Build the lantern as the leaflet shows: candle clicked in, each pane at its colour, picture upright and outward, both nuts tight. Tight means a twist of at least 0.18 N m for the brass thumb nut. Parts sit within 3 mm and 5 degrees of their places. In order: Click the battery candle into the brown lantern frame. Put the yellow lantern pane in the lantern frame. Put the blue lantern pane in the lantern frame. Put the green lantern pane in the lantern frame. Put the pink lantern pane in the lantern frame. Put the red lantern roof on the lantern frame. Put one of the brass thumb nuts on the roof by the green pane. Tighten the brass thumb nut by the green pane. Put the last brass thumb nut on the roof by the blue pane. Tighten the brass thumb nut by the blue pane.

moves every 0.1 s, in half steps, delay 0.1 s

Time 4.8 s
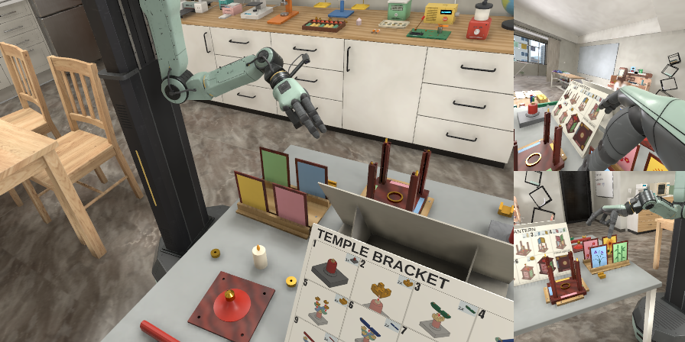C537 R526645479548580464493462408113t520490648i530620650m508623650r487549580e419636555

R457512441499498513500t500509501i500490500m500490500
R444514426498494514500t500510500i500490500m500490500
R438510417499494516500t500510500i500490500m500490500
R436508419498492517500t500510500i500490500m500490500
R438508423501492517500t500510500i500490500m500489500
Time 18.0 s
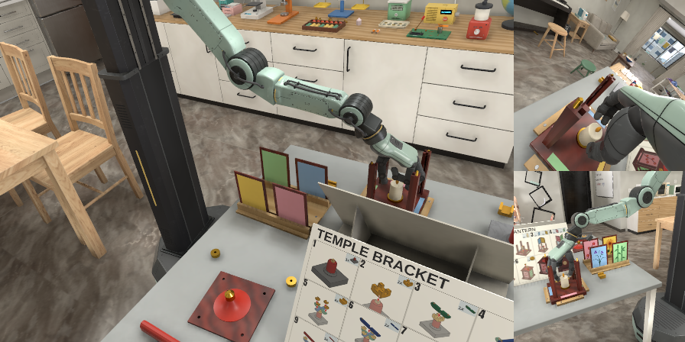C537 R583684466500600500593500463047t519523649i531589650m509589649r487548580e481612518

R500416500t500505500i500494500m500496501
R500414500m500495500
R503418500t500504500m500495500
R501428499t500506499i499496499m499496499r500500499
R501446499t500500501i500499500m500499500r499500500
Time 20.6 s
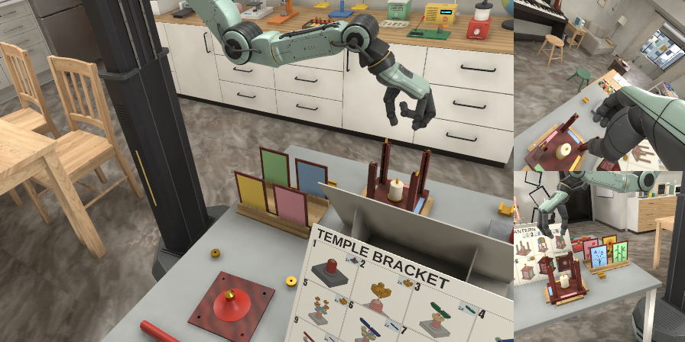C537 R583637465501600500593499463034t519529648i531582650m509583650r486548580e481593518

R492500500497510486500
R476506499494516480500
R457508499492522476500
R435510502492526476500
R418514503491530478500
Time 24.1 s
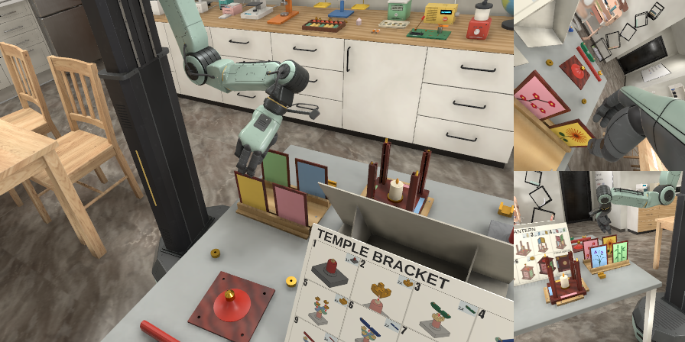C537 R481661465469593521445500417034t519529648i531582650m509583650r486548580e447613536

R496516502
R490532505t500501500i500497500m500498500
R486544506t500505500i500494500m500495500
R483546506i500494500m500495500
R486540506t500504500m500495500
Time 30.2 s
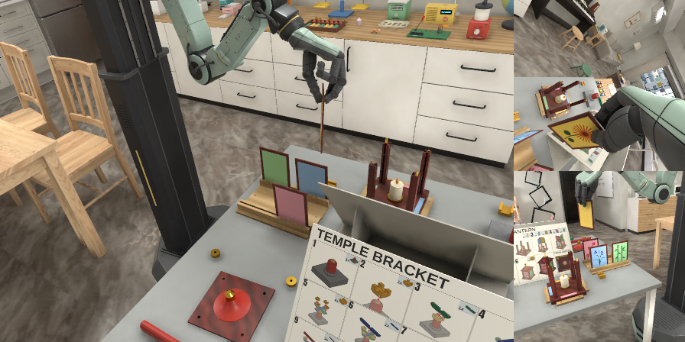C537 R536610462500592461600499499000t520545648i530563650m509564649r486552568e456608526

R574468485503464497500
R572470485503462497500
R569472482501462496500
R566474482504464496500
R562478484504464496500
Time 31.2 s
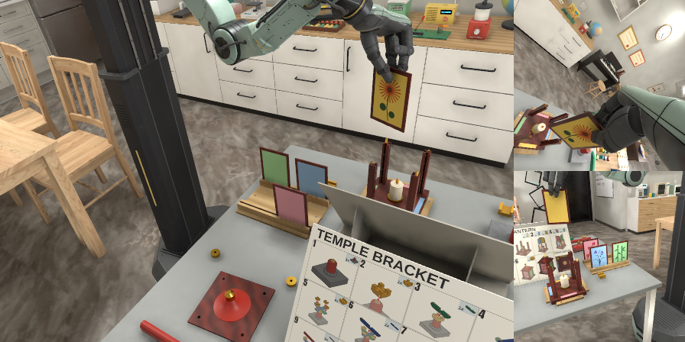C537 R571598455527593476576495565000t520545648i530563650m509564649r486552568e480582499

R518500492499466499500
R513500495499468499500
R507500498499474499500
R503502500500484500500
R500502500500492500500
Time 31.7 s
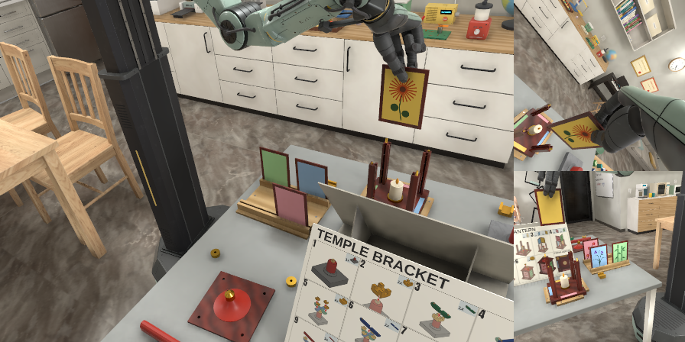C537 R574598454533593482557495582000t520545648i530563650m509564649r486552568e485573493

hold
hold
hold
R500504500
R500514500e500512500
R500528500e501528499
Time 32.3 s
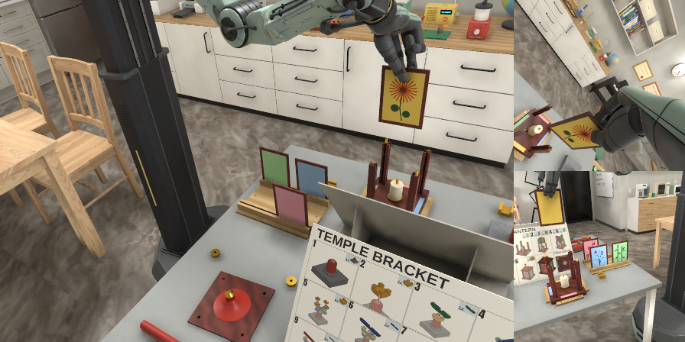C537 R574600454534593483555495583000t520545648i530563650m509564649r486552568e485573493

R500540500e500540500
R500548500e499544501
R500546500e500542500
R500542500e500540500
R499538501e500538500
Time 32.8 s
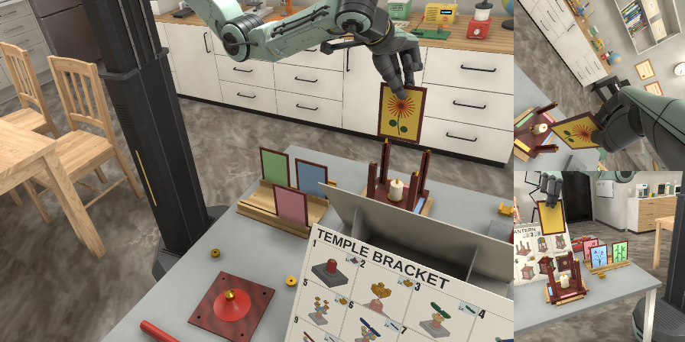C537 R574611453534593483555495583000t520545648i530563650m509564649r486552568e485585493

R499534501e500536500
R501534501t500511497e501536499
R501536501e501538499
R500538500e501538499
R500538500e500538500
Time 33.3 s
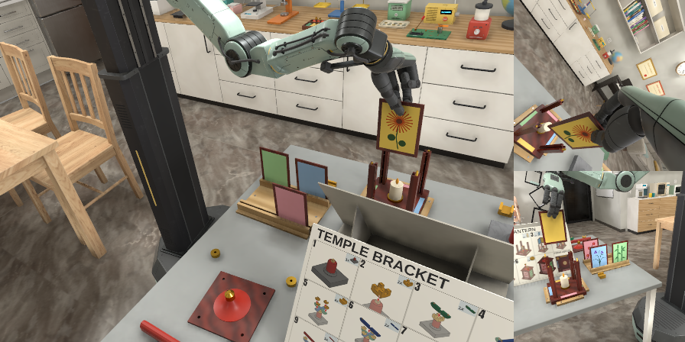C537 R574622454534593483555495583000t519545648i530563650m509564649r486552568e485595493

R500534500e501536499
R499526501e503534497
R500512500e503522497
hold
hold
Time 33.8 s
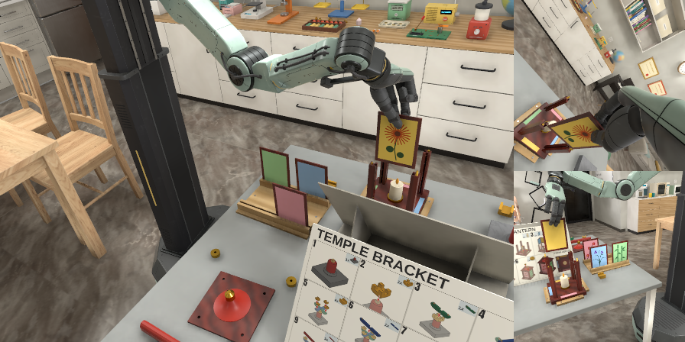C537 R575628454534593483555495583000t519545648i530563650m509564649r486552568e485602493

hold
R499502501
hold
R501510501501498501500
R503520503503498503500
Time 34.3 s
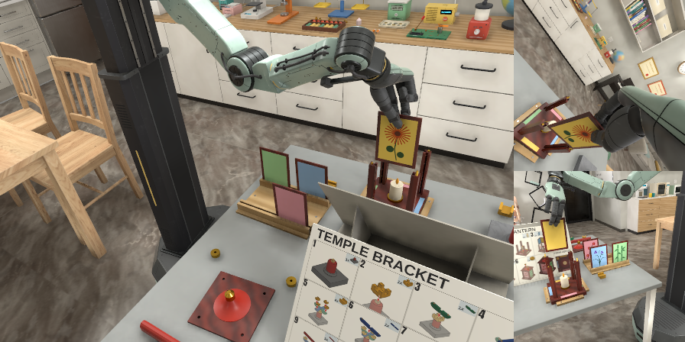C537 R574629454534593483555495583000t519545648i530563650m509564649r486552568e485602493

R503518503
R503510503501498501500
R501504501
hold
hold
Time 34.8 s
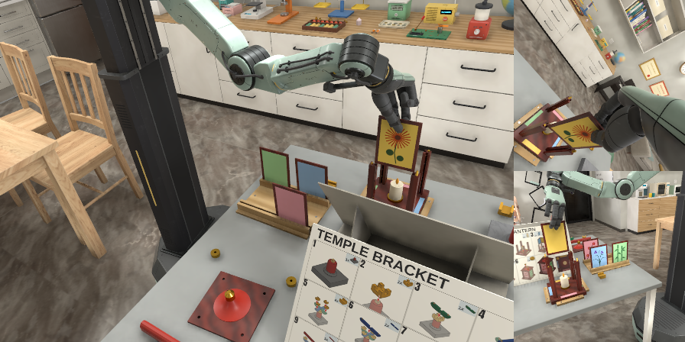C537 R575632454532593485554495584000t519545648i530563650m509564649r486552568e486602493

hold
R500504500
R500506500
R500508500
R500510500
R500510500
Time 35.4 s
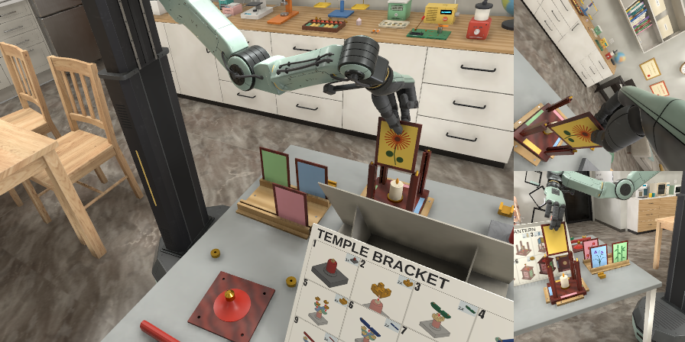C537 R575634454532593485554495584000t519545648i530563650m509564649r486552568e485602493

R500508500
R500508500
R500508500
R500506500
hold
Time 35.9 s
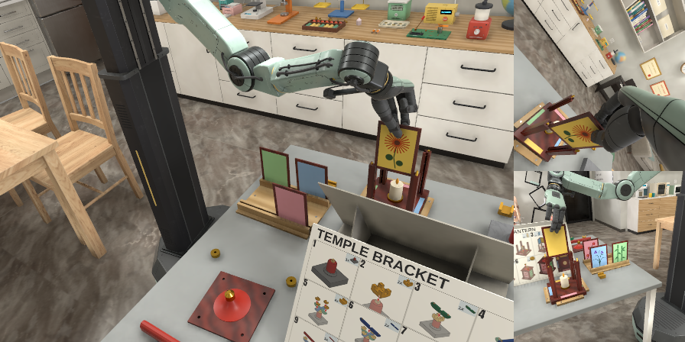C537 R575636454532593485554495584000t519545648i530563650m509564649r486552568e485603493

hold
hold
R499522501
R499546501
R500568500t501512497m499495498
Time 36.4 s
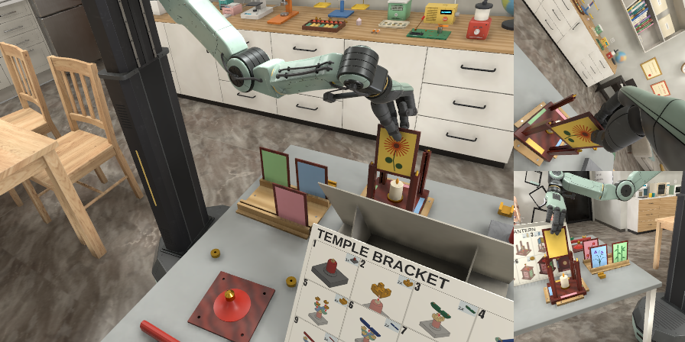C537 R575643454532593485554495584000t519545649i530563650m509564649r486552568e485604494

R500578500
R500584500
R500582500
R499574501
R499564501
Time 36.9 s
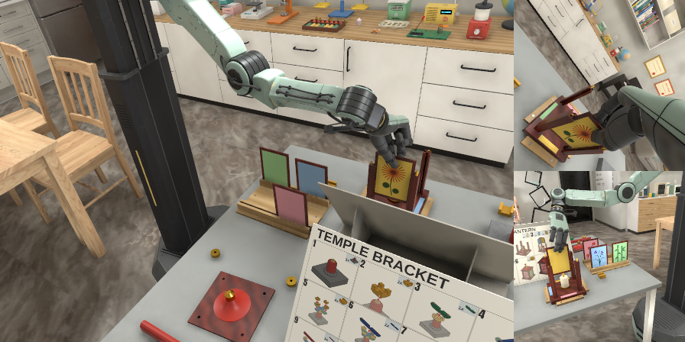C537 R575665454532593485554495584000t519546649i530564650m508564650r486552568e484606495

R500546500
R500526500t501508497i499495498m500495498
R500510500t500503499i500498499m500498499
R500502500t500499500i500501500m500501500
hold
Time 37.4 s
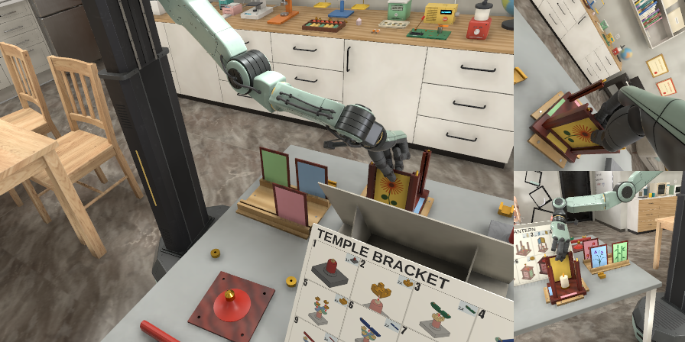C537 R575670454533593485554495584002t519544649i531565650m508566650r486552568e484605495

Ri500501500m500501500
Rt500499500i500501500m500501500
Rt500497500i500503500m500503500
Rt500493500i500507500m500507500r500499503
Ri500508500m500507500r500499506
Rt500497500r500499506
Ri500502500r500499506
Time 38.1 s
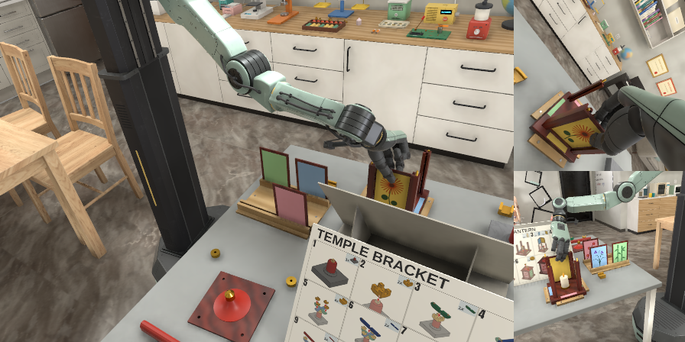C537 R575670454532593485554495584017t519537649i531574650m508574650r486551573e484605495

Rr500498505
Rr500498505
hold
hold
R500478500
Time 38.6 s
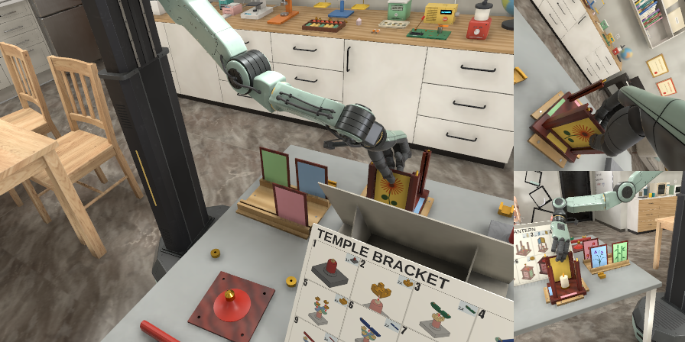C537 R575670454532593485554495584017t519538649i531574650m508574650r486548580e484605495

R499454501i500501500m500501500
R489446506497502497500t500496500i500504500m500504500
R478450512496502493500t500493500i500508500m500508500
R471454517497500492500t500493500
R461462521498498490500
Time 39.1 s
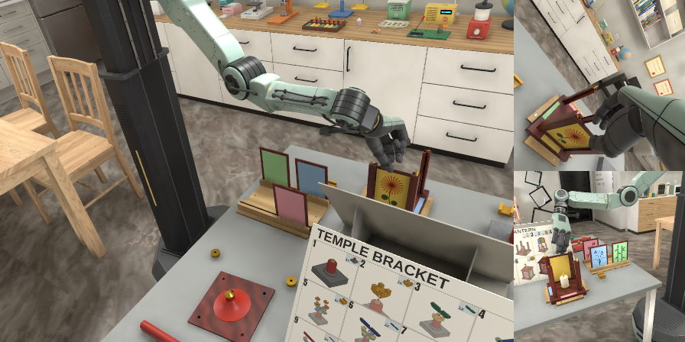C537 R571657456536591482555495584031t519532649i531581650m508581650r486548580e478614499

R444474527498498490500
R432484532500498492500
R421492538497496494500
R410502541494496497500
R402512540494496500500
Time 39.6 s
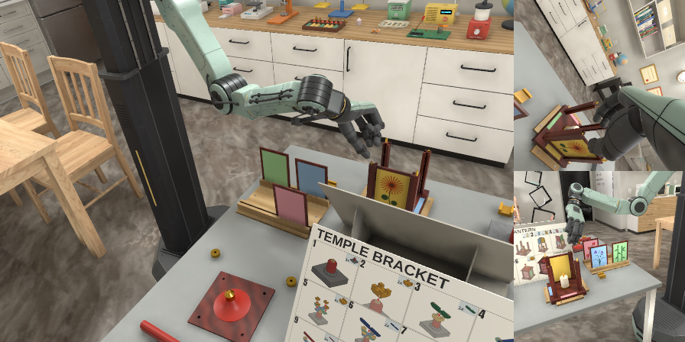C537 R552652466543588479552495585033t519530649i531582650m508582650r486548580e462630510

R404520539494498503500
R405524535494500503500
R406526533494502503500
R408528532496504502500
R415526530499504501500
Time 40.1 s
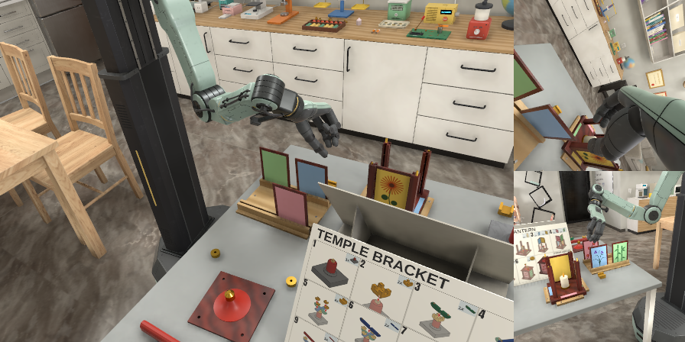C537 R528657474542587474553500585033t519530649i531582650m508582650r486548580e444641526

R436522522500504500500
R461518513
R480512506
R493506502
hold
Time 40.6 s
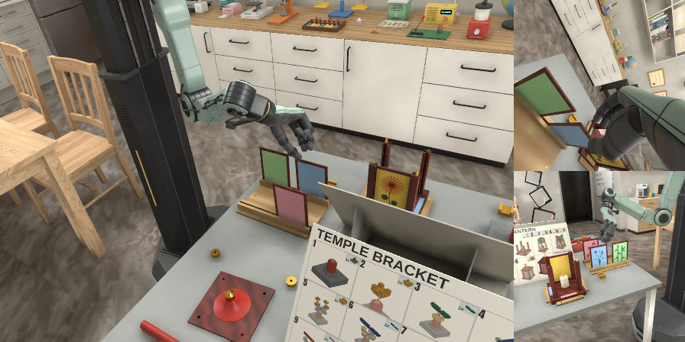C537 R516662479542586472555500584033t519530649i531582650m508582650r486548580e438644534

hold
hold
R510514498
R518530495t500504500i500497500m500497500
R522540491500502500500t500507500i500494500m500494500
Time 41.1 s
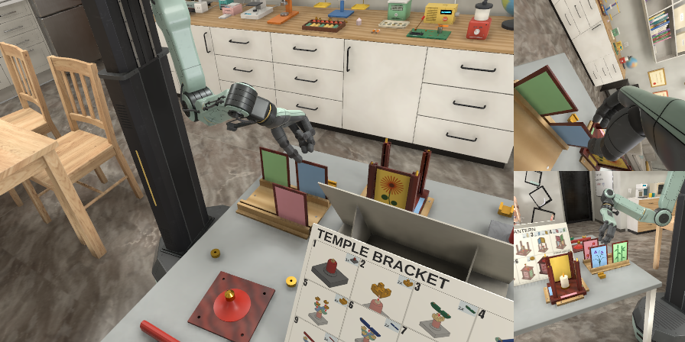C537 R517665478542587473555500584032t519531649i531582650m508582650r486548580e438644534

R524544489i500494500m500494500
R519538491t500504499i500498499m500498499
R512526492t501508498i499496499m500496498r500500498
R507512496t500501500i500499500m500499500r501500500
Rt500498501r500500501
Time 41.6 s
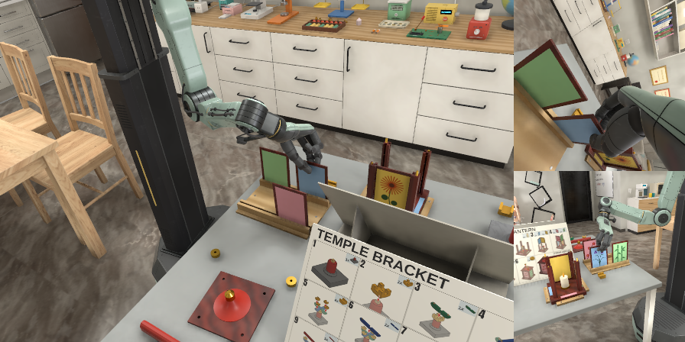C537 R522674476541587472555500583016t520540648i530575650m508575650r487548579e439643533

Rr500500501
Rt500501500i500499500m500498500
Rt500505500i500495500m500495500
Rt500506500m500495500
Rt500505500i500495500m500495500
Rt500505500i500495500m500495500
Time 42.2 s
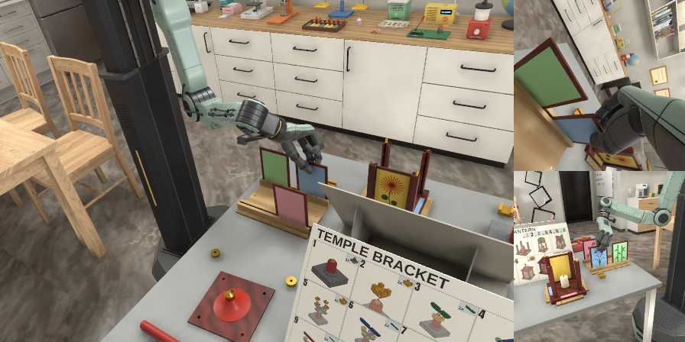C537 R522674476542587472555500583009t520543649i531571650m508570650r487548580e439644533

Rt500505500i500495500m500495500
Rt500505500i500495500m500494500
Rt500502499i500499499m500499499
Rt500507497i499498499m499498498r500500499
Rt501512495i499496498m499496497r500500496
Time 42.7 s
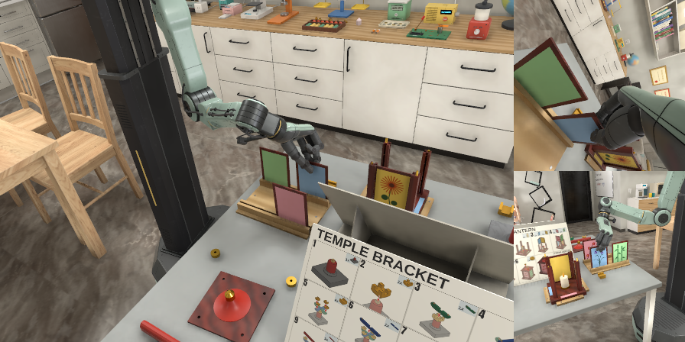C537 R522674476542587472555500583001t520546649i531566650m508566650r487548580e439644533

Rt501513495i499494498m499494497
Rt501512496r500500496
Rr500500497
Rr500500497
Rr500501497
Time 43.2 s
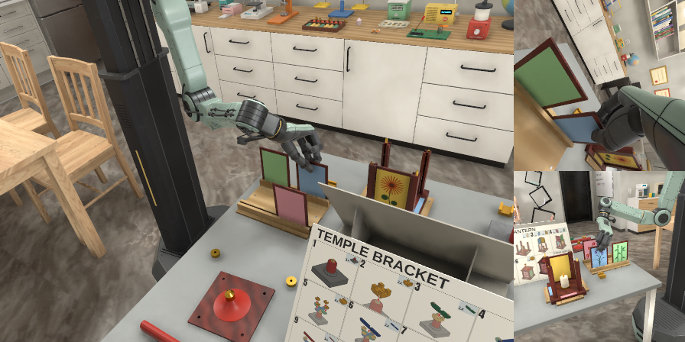C537 R522674476542587472555500583000t520547648i531566650m508566650r487548574e439644533

R500496500
R500476500r500501497
R500454500500502500500
R504438498500510500500r500501497
R510432495500520500500
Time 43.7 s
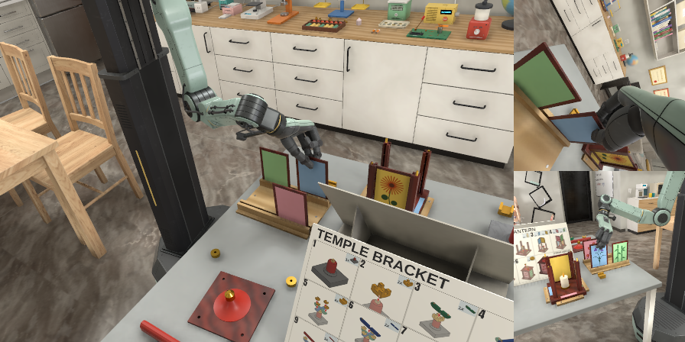C537 R522665475541586471558500581000t520547648i531566650m508566650r487550569e440643532

R521438492501528499500
R532444486501534499500r500502499
R540442480501536499500
R546436480500536497500
R549436483501538499500
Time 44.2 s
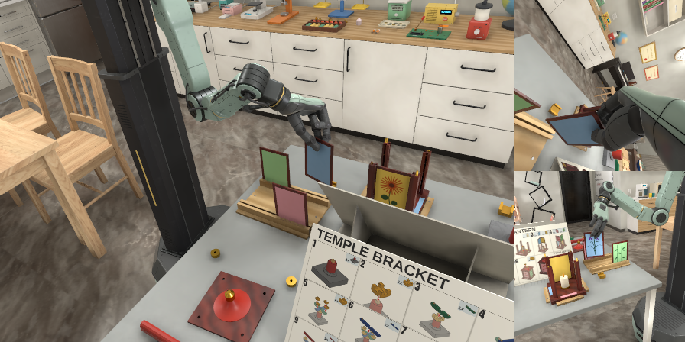C537 R531648471530587460581499559000t520547648i531566650m508566650r487552567e446641529

R552434483501538499500
R555434482500536500500
R557436485499536499500
R562442486499536499500
R565448486500538500500
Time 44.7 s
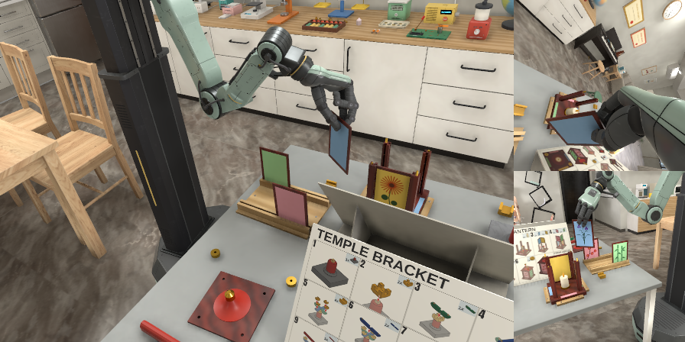C537 R546631466514587453596498527000t520547648i531566650m508566650r487552567e461635523

R569456488500538500500
R573464489499536499500
R577474490497536500500
R580482490497536500500i498493497
R583492490497536497500
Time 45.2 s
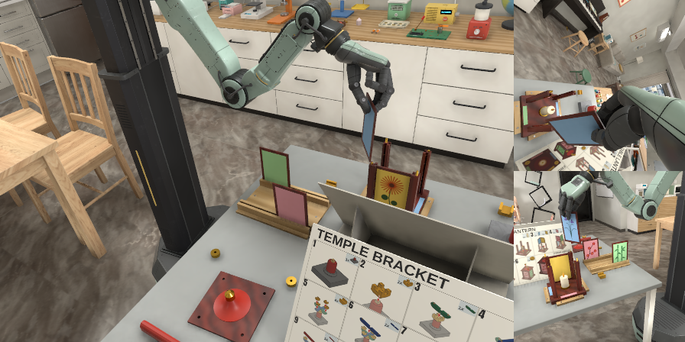C537 R563622462498587451600499494000t520547648i531566650m508566650r486552567e480625521

R586502490497536497500
R585512491497534497500
R580520490497532497500
R572524490497530497500
R562526492497528497500
